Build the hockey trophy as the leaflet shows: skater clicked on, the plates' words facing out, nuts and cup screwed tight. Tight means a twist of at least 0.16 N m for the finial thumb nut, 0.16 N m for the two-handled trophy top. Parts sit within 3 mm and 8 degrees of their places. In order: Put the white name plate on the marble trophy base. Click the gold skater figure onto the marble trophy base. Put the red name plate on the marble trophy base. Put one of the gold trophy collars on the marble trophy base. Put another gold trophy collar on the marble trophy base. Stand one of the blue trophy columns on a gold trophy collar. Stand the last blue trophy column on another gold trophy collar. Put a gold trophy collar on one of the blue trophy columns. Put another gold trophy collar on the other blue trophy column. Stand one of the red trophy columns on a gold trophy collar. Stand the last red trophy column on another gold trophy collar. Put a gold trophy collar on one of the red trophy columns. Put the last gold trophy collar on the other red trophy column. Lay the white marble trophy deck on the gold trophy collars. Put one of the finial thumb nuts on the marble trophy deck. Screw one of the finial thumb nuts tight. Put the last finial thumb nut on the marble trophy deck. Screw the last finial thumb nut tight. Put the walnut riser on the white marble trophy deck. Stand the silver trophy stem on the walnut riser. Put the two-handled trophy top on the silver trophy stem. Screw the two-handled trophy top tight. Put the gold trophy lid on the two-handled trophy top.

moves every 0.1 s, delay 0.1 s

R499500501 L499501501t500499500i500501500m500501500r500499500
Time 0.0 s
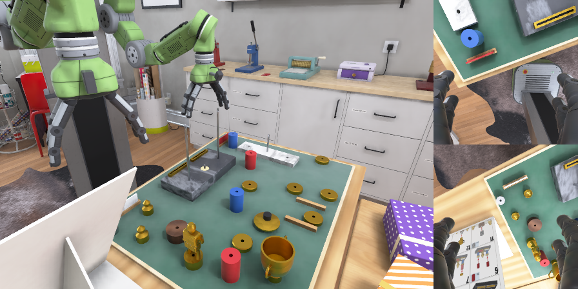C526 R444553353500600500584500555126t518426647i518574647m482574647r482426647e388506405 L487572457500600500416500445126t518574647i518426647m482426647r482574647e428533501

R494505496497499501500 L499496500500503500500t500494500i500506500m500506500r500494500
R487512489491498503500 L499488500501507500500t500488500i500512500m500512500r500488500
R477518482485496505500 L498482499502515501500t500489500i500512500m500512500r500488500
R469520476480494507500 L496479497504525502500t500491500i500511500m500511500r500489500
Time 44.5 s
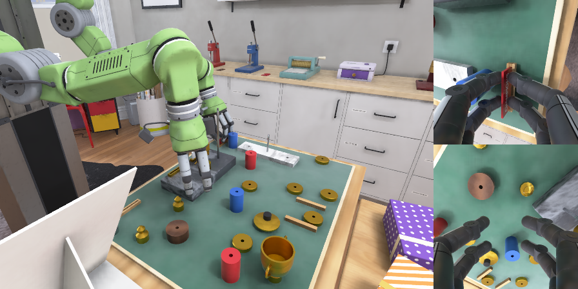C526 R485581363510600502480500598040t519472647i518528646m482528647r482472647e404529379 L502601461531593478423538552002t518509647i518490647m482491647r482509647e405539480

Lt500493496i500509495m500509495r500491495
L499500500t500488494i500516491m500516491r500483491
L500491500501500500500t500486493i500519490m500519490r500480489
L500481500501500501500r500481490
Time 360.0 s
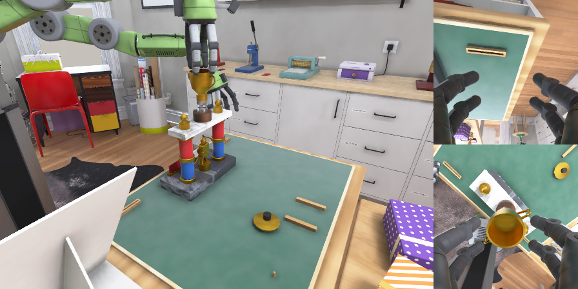C526 R488528406500600500532500405062t519461647i518539647m482539647r482461647e414488392 L506581471538590480547500588068t518542646i518458646m482458647r482542646e405515482

R498500500500445500500e503501500
R498501500500445500500
R499501500500444500500e504499500
R499501500500445500500e503498500
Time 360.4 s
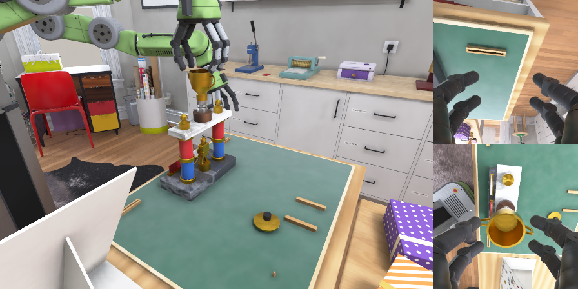C526 R487528406500600500592500461062t519461647i518539647m482539647r482461647e415490393 L506581471538590480547500588068t518542646i518458646m482458647r482542646e405514482

R499500499500445500500e503498500
R498501499500444500500e503499500
R498500500500445500500e503497500
R498500500500445500500e502495500 Le502499500
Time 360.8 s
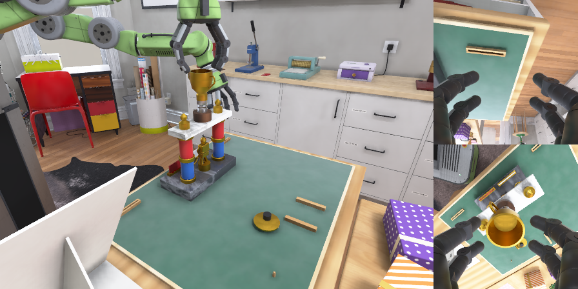C526 R487528406500600500590500543062t519461647i518539647m482539647r482461647e415490392 L506581471538590480547500588068t518542646i518458646m482458647r482542646e405514482

R498500500500445500500
R499500500500445500500
R499501499500444500500
R499500499500444500500
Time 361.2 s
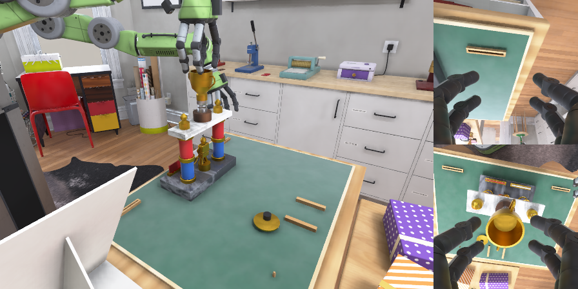C526 R487528406500600500528500596062t519461647i518539647m482539647r482461647e415491393 L506581471538590480547500588068t518542646i518458646m482458647r482542646e405514482

R498500500500445500500
R498500500500445500500
R498501500500445500500
R499500499500445499500
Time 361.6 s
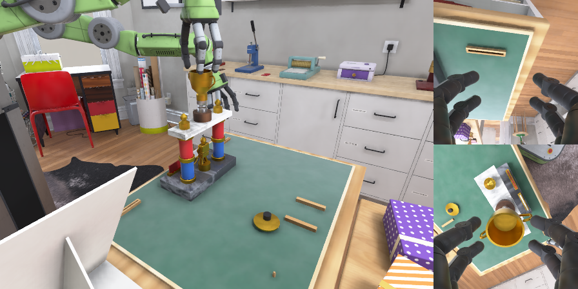C526 R487528406500600500447500585062t519461647i518539647m482539647r482461647e416494393 L506581471538590480547500588068t518542646i518458646m482458647r482542646e405514482

R499500499500445499500
R498501500500445500500
R498501500500445500500
R499500500500444500500
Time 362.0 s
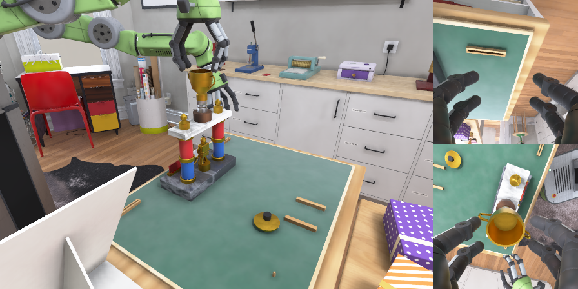C526 R487528406500600500402500517062t519461647i518539647m482539647r482461647e416494393 L506581471538590480547500588068t518542646i518458646m482458647r482542646e405514482

R499500500500449500500
R498500500500468499500
R498500499500489499500
hold
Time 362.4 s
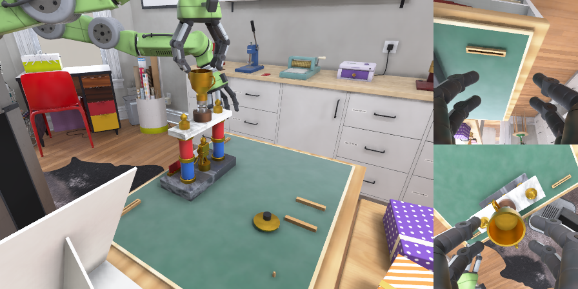C526 R487528406500600500409500459062t519461647i518539647m482539647r482461647e416494393 L506581471538590480547500588068t518542646i518458646m482458647r482542646e405514482

R499501500500500500500
R499501500
Rt500503500i500497500m500497500r500503500
R498507499t500509500i500492500m500492500r500508500
R498513500t500512500i500488500m500488500r500512500e500505500
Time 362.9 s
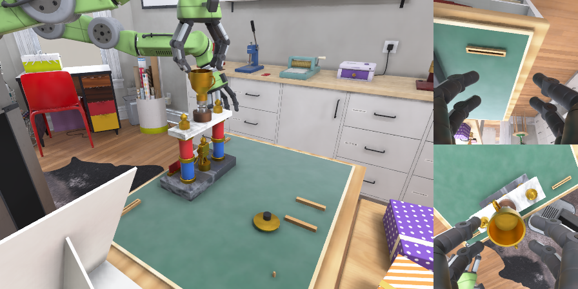C526 R488528406500600500409500458061t519462647i518539647m482539647r482462647e416494393 L506581471538590480547500588068t518542646i518458646m482458647r482542646e405514482

R498511500t500503499i500496499m500496499r500504499e500502500
R499505500t500510497i500484496m500484496r500515496e501499500
R498503499t500517494i500475492m500475492r500524492e500497500 Le502500500
R498501500500504500500t500522493i500469489m500469489r500530489e500495500 Le502501500
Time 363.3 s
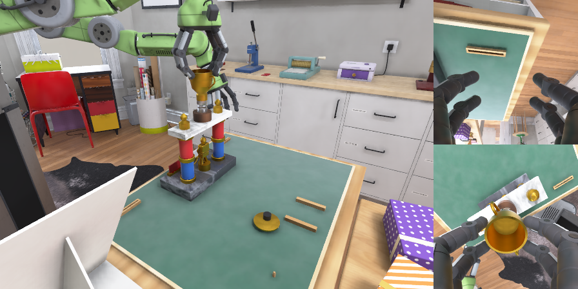C526 R487532406500600500409500458043t519471646i518530646m482529646r482472646e415495393 L506581471538590480547500588068t518542646i518458646m482458647r482542646e405513482

R499501500500515500500i500471490m500472490
R499501500500528500500i500474491m500475491r500527491
R499501500500540500500t499517495i500475492m500476492r500524492
R499501499500548500500t499516495i500477493m500478493r500523493
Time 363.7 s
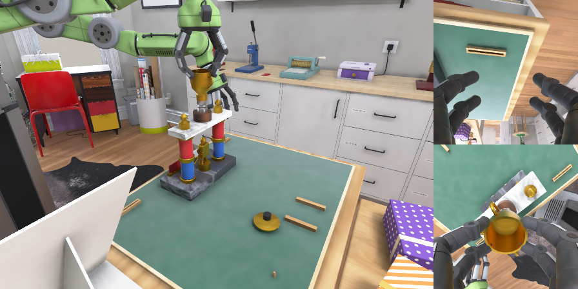C526 R487532406500600500402500480038t519473646i518527645m482526645r482474645e415493392 L506581471538590480547500588068t518542646i518458646m482458647r482542646e405514482

R498501499500552500500t499515496i500478494m500479494r500521494
R498501500500552500500t499514496i500479494m500480494r500520494
R498501500500552500500i500480494m500481494e501496500
R498501500500553500500t500514496i500481494r500519494e503500500
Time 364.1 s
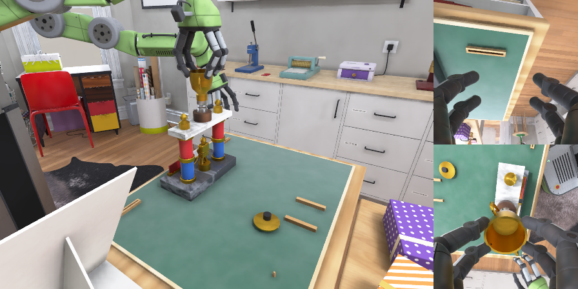C526 R487532406500600500415500553039t519473646i518527646m482526646r482473645e413488392 L506581471538590480547500588068t518542646i518458646m482458647r482542646e405514482

R498501500500553500500i500482495m500482495r500519495e504500500
R498501500500552500500t500513496r500518495
R498501500500552500500m500483495e502499500 Le502498500
R498501500500552500500e502501500
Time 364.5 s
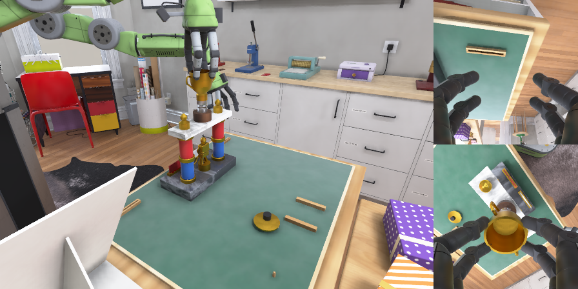C526 R488532406500600500479500598039t519473646i518527646m482526646r482473646e413488392 L506581471538590480547500588068t518542646i518458646m482458647r482542646e405515482

R498501500500552500500e503499500
R498501500500552500500e503499500
R498501500500553500500e502499500
R498501500501553500500e501499500
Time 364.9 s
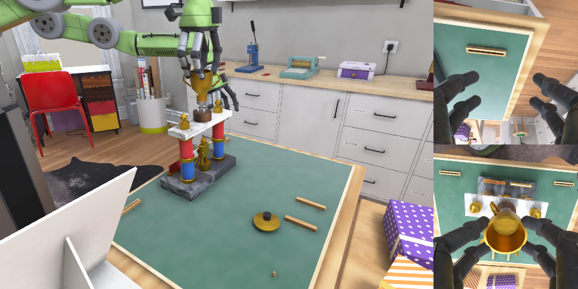C526 R488532406500600499555501584039t519473646i518527646m482526646r482473646e413489392 L506581471538590480547500588068t518542646i518458646m482458647r482542646e405514482

R498501500501552500500e502499500
R498501500500552500500e502500500
R498501501500552500500e502500501
R498501501500553500500e501499500
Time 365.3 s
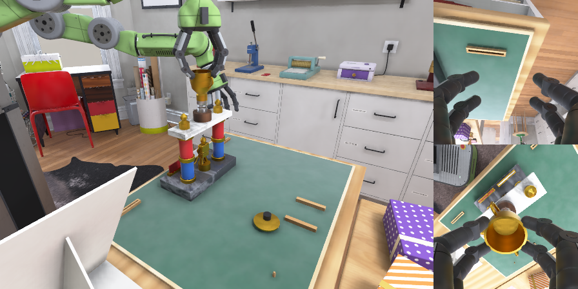C526 R487532405500600500598500519039t519473646i518527646m482526646r482473646e413488392 L506581471538590480547500588068t518542646i518458646m482458647r482542646e405514482

R498501501500552500500e502499500
R499501501500549500500e502499500
R499501501500531500500
hold
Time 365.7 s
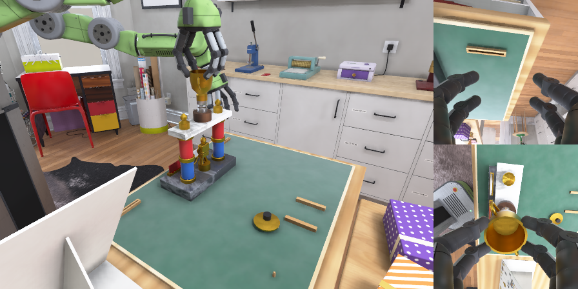C526 R487532405499600500583500445039t519473646i518527646m482526646r482473646e414488392 L506581471538590480547500588068t518542646i518458646m482458647r482542646e405514482

hold
hold
R499501501500511499500e501500500
R499501501500522499500e501501500
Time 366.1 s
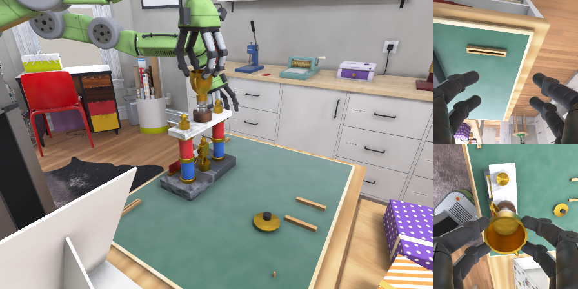C526 R487532405499600500578500437039t519473646i518527646m482527646r482473646e414488392 L506581471538590480547500588068t518542646i518458646m482458647r482542646e405514482

R499501501500525500500
R499501500500524500500e503500500 Le502498500
R499501500500515500500
R499501500500506500500
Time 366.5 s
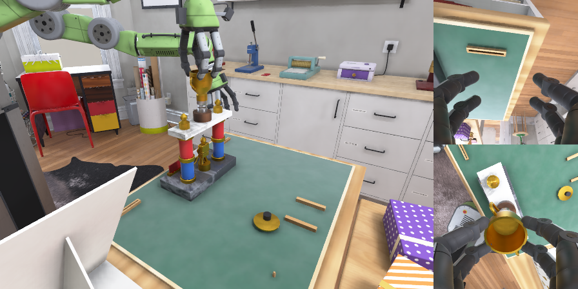C526 R487532406500600500553500415039t519473646i518527646m482527646r482473646e413488392 L506581471538590480547500588068t518542646i518458646m482458647r482542646e405514482

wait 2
Rt500506499i500491498m500491498r500509498
Rt500501500i500499500m500499500r500501500
Rt500499500i500501500m500501500r500499500
Rt500499500i500501500m500501500r500498500
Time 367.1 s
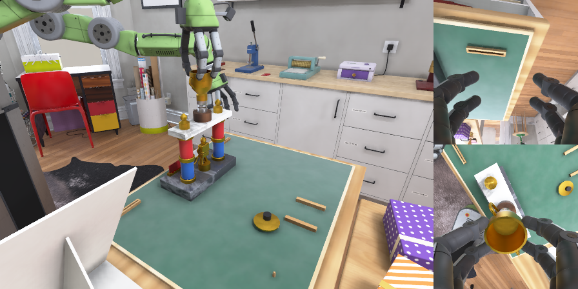C526 R487532406500600500550500413041t519472646i518528646m482528646r482473646e413489392 L506581471538590480547500588068t518542646i518458646m482458647r482542646e405514482

Rt500498500i500502500m500501500r500498500
Rt500497500i500502500m500502500r500498500
Rt500491500i500509500m500509500r500491500
Ri500509500m500510500r500489500
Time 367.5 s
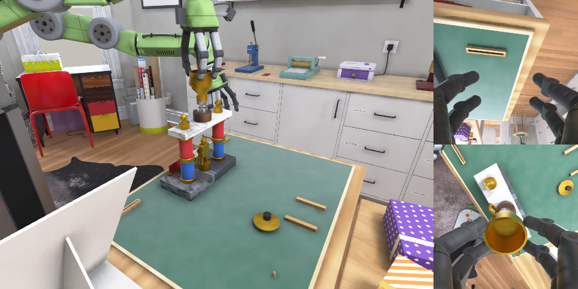C526 R487532406500600500549500413046t519469646i518531646m482530646r482470646e413489392 L506581471538590480547500588068t518542646i518458646m482458647r482542646e405514482

Rm500507500r500491500
Rr500496500
hold
Rr500501500
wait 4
R498496500
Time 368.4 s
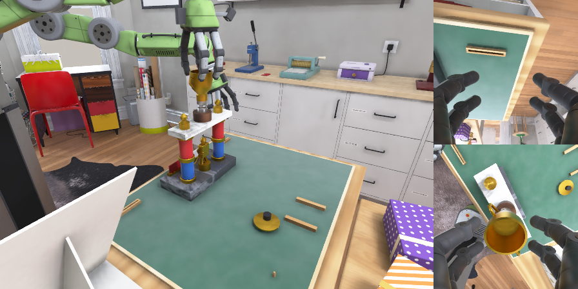C526 R487532406500600500548500413061t519462646i518539646m482538646r482461646e413489392 L506581471538590480547500588068t518542646i518458646m482458647r482542646e405514482

R498487500
R499482499500499500500e506491500 Le502498500
R501483498500498500500e507492500
R506489492500494500500e511491498
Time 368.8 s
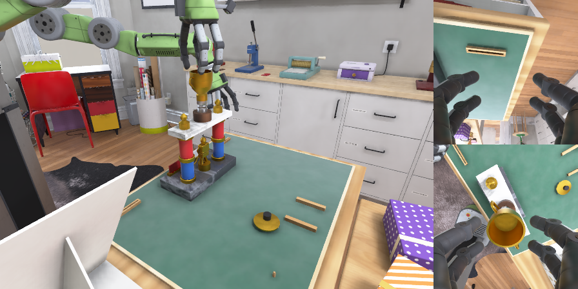C526 R487527406500600500549500413061t519462646i518539646m482538646r482461646e414486392 L506581471538590480547500588068t518542646i518458646m482458647r482542646e405514482

R514494482500488501500e519494494 Le502497500
R523500472499480502500e528495491 Le502497500
R532502463498472502500
R534503459496467502500
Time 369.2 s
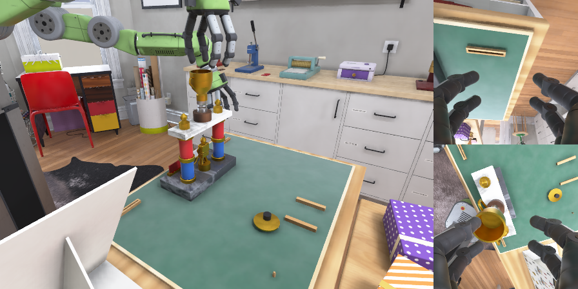C526 R494524399498600499564501423061t519462646i518539646m482538646r482461646e422483390 L506581471539590480547500588068t518542646i518458646m482458647r482542646e405513482

R531503461494464503500
R526503466493463503500
R522502470491462501500
R517502474489463500500e511503500
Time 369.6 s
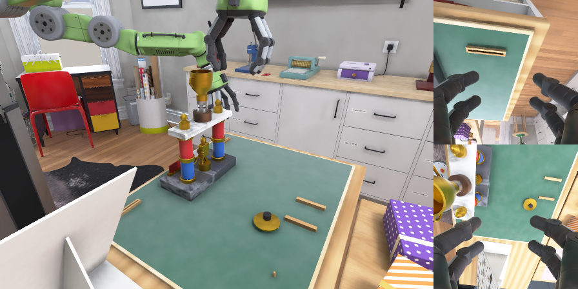C526 R509525382494599490594502466062t519462646i518539646m482538646r482461646e436481386 L506581471538590480547500588068t518542646i518458646m482458647r482542646e405513482

R514502477488464499500
R512502479487465498500e501508501 Le503503500
R511503481487465496500
R509506482488466495500
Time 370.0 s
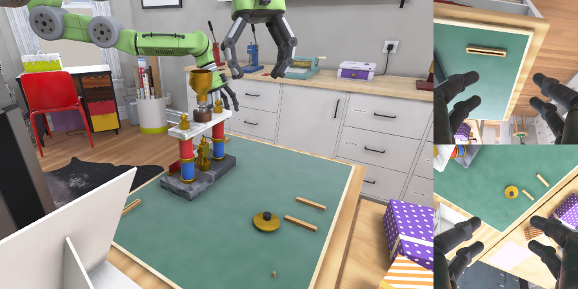C526 R517526371504596473598501519062t519462646i518539646m482538646r482461646e439484385 L506581471538590480547500588068t518542646i518458646m482458647r482542646e405514482

R508510482489467494500
R508515482490468493500
R507521483490470492500
R506531485492472492500
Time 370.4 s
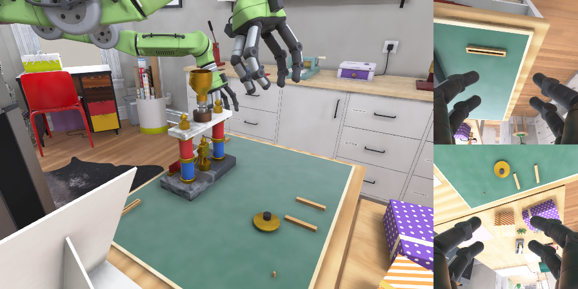C526 R523530363528590466577500564062t519462646i518539646m482538646r482461646e432500383 L506581471538590480547500588068t518542646i518458646m482458647r482542646e405514482

R505543486494473492500
R503554489495477493500
R501560493496483494500
R500563497498488496500
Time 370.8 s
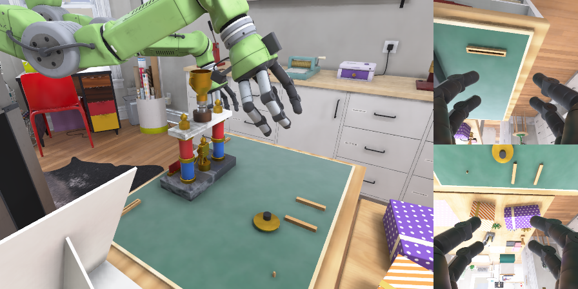C526 R526547357549583474546500589062t519462646i518539646m482538646r482461646e421518379 L506581471538590480547500588068t518542646i518458646m482458647r482542646e405514482

R499563500499492497500
R498562501500493497500
R498559501500494497500
R498550501500495498500
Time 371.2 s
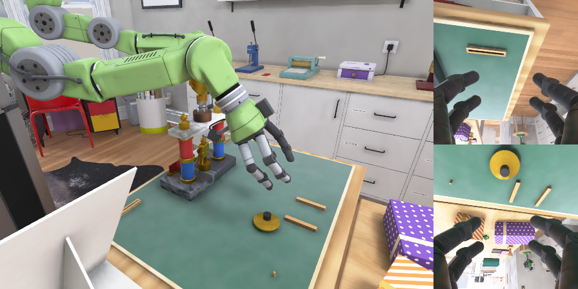C526 R527573357557580480533501594062t519462646i518539646m482538646r482461646e414527377 L506581471538590480547500588068t518542646i518458646m482458647r482542646e405514482

R497537501500496499500
R498522500500498499500
R498510501
hold
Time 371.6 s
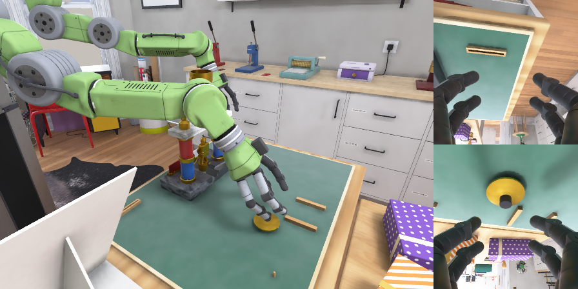C526 R527590357559579483527501596062t519462646i518539646m482538646r482461646e413528376 L506581471538590480547500588068t518542646i518458646m482458647r482542646e405514482

hold
hold
R499501500
Rt500503500i500497500m500497500r500503500
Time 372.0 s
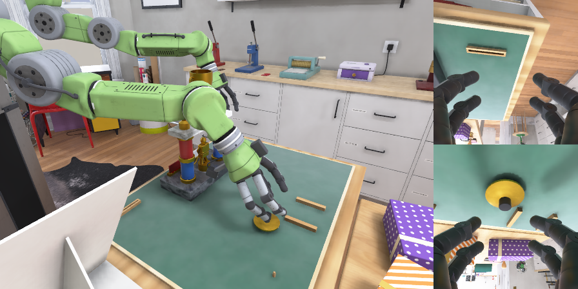C526 R527590357559579483527500596062t519462646i518539646m482538646r482461646e413529376 L506581471538590480547500588068t518542646i518458646m482458647r482542646e405514482

Rt500508500i500492500m500492500r500508500
Rt500512500i500488500m500488500r500512500
Rt500511500i500488500m500488500r500512500
Rt500503500i500496500m500496500r500504500
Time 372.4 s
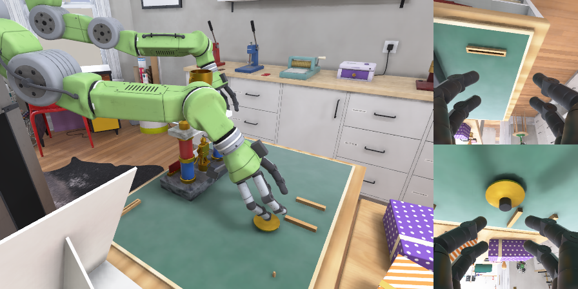C526 R527591357559579483527500596044t519471646i518531646m482530646r482470646e413529376 L506581471538590480547500588068t518542646i518458646m482458647r482542646e405514482

Rt500510497i500485496m500485496r500515496
Rt500502500i500497500m500498500r500503500
Rt500506499i500492498m500492498r500508498
Rt500497502i500504502m500504502r500496502
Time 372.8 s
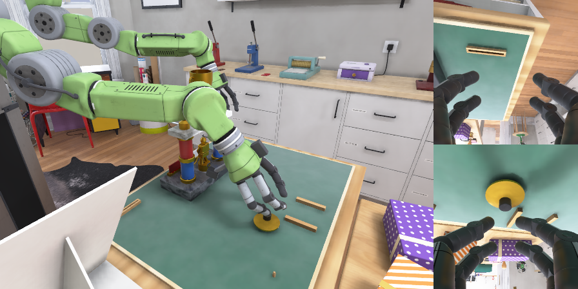C526 R527590357559579483527500596027t519478645i518521645m482521645r482479645e413529376 L506581471538590480547500588068t518542646i518458646m482458647r482542646e405514482

hold
hold
R498504501
R498509501
R498511500
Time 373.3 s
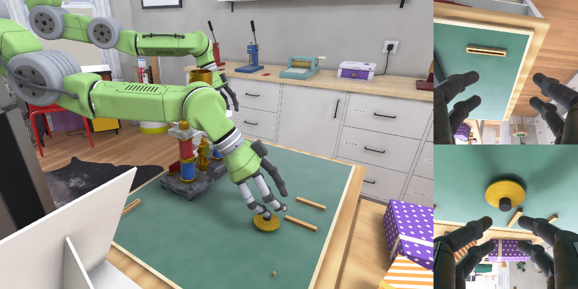C526 R526591357559579483527500596032t519476647i518524646m482523646r482477646e413529376 L506581471538590480547500588068t518542646i518458646m482458647r482542646e405514482

R499511500
R499511500
R498510501
R499505501
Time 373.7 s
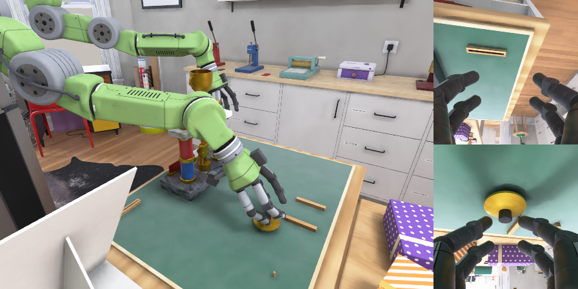C526 R526596357559579483527500596032t519476647i518524646m482524646r482476646e415528376 L506581471538590480547500588068t518542646i518458646m482458647r482542646e405514482

hold
hold
hold
R498500500t500506500i500495500m500495500r500505500
Rt500512500i500489500m500489500r500510500
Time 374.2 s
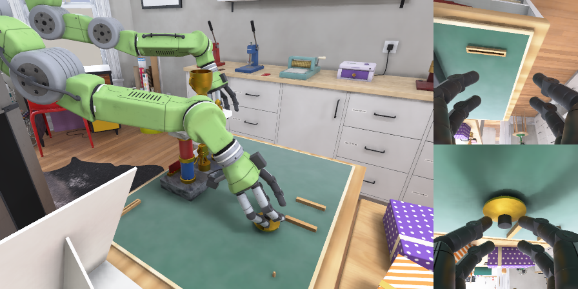C526 R526597357559579483527500596032t519476647i518524646m482524646r482476646e415528376 L506581471538590480547500588068t518542646i518458646m482458647r482542646e405514482

R498500499t500512500i500488500m500489500r500511500
Rt500506498i500492498m500492498r500508498
Rt500513494i500481492m500482492r500518492
R499500500t500519490i500472486m500476487r500524487
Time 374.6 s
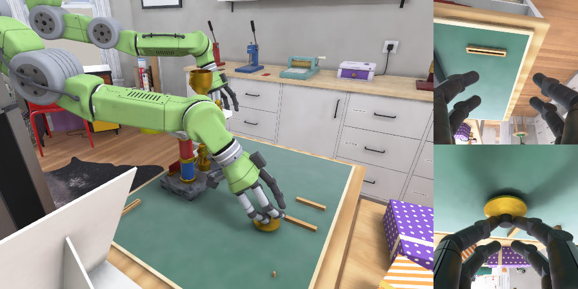C526 R526597357559579483527500596016t519485647i518517647m482513646r482486646e415528376 L506581471538590480547500588068t518542646i518458646m482458647r482542646e405514482

R499491500i500474487
R499479501t499519491i500473487m500483492r500517492
R499462501t499513495i500481493m500491497r500509497
R499450500t500514494i500479491m500489495r500511495
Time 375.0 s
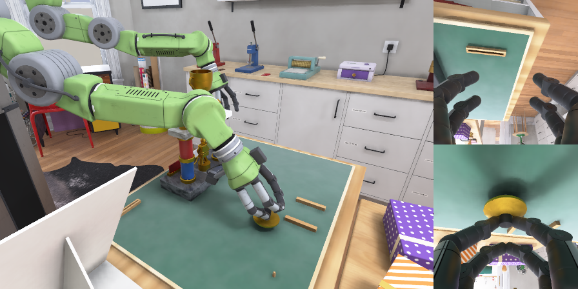C526 R526593357559579483527500596012t519487646i518515646m482505642r482495642e413529376 L506581471538590480547500588068t518542646i518458646m482458647r482542646e405514482

R499443500t500516493i500477490m500487494r500513494
R499440500i500477489m500486493r500514493
R500439501m500487493r500513493
R500440501500499500500t500515493i500479490m500488494r500512494
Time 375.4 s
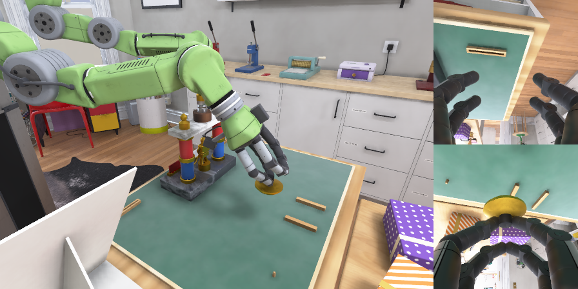C526 R526569357559579483527500596012t518486646i518514646m482505643r482494643e412528376 L506581471538590480547500588068t518542646i518458646m482458647r482542646e405514482

R498440504500498500500t500514494i500480491m500489495r500511495
R495440508501496500500m500490495
R490443515501493500500r500510495
R485449523500489501500i500481491
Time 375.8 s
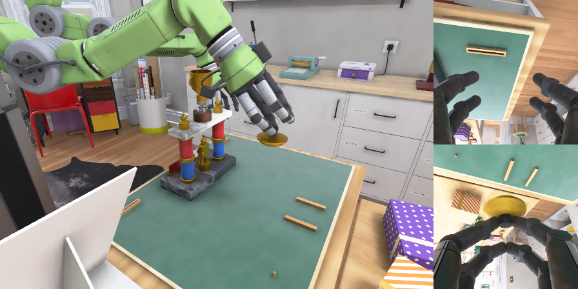C526 R525543359560578485524500597012t518486646i518514646m482505643r482494643e415522376 L506581471538590480547500588068t518542646i518458646m482458647r482542646e405514482

R479463533500485501500
R474478541500482500500
R470485547500482500500
R468486548500484501500t500513494i499481492m500491495e488506512
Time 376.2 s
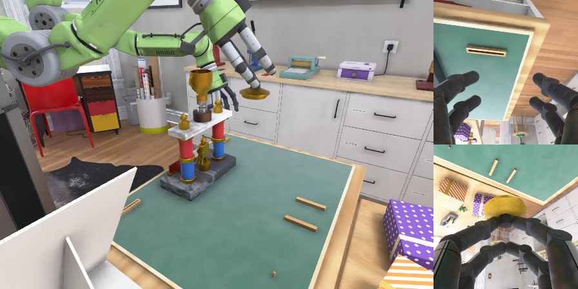C526 R516526372562578498503500600012t518486646i518514646m482505643r482494643e412520378 L506581471538590480547500588068t518542646i518458646m482458647r482542646e405514482

R466485548500488501500i499481492e489504514
R465483547501491501500i499481492e489502515
R466483544501493501500t500514494m500490495
R469486539501495501500
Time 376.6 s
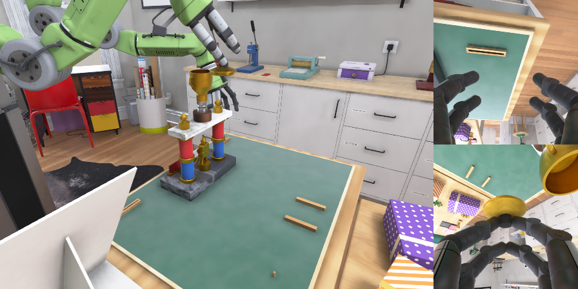C526 R501519393562578509485500599012t518486646i518514646m482506643r482494643e406523384 L506581471538590480547500588068t518542646i518458646m482458647r482542646e405514482

R476492530500496501500i499480491
R485500519500496501500
R493509509501496501500
R497514503501497500500t500512495i499483493m500493497r500507497
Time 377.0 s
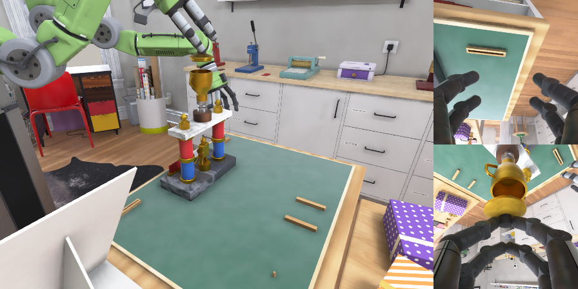C526 R490516406560579513479501598012t518486646i518514646m482506643r482494643e401523389 L506581471538590480547500588068t518542646i518458646m482458647r482542646e405514482

R499510500500498500500t500507497i499490496m500498499r500501499
Rt500506498i499492497m500501500r500499500
Ri499492497
R498501500i499491497m500499500r500501500
